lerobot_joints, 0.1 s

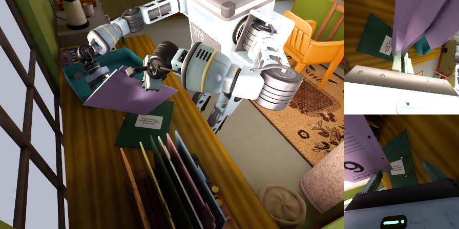R joints 91 8 -89 37 -54 75 -26, 586 -9 153, -21 64 -74, 65 -48 -59, 110. L joints 114 57 -95 110 112 -60 34, 469 174 313, 15 -55 -82, -29 -82 50, 5. Torso joints 493. Base. Camera 664 774 813, -32 -61 -73, -90 44 2
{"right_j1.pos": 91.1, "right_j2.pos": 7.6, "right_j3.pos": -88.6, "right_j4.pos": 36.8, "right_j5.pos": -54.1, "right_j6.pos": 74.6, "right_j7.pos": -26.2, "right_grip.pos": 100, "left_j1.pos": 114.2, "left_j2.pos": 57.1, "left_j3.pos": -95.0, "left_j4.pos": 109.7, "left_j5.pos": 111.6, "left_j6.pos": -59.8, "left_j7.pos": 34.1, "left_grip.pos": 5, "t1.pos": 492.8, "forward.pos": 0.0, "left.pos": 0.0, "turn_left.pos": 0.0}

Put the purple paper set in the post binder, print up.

{"right_j1.pos": 90.8, "right_j2.pos": 7.3, "right_j3.pos": -88.6, "right_j4.pos": 36.1, "right_j5.pos": -54.0, "right_j6.pos": 74.8, "right_j7.pos": -26.6, "right_grip.pos": 100, "left_j1.pos": 114.7, "left_j2.pos": 62.3, "left_j3.pos": -97.0, "left_j4.pos": 115.7, "left_j5.pos": 109.1, "left_j6.pos": -51.9, "left_j7.pos": 41.9, "left_grip.pos": 0, "t1.pos": 493.7, "forward.pos": 0.0, "left.pos": 0.0, "turn_left.pos": 0.0}
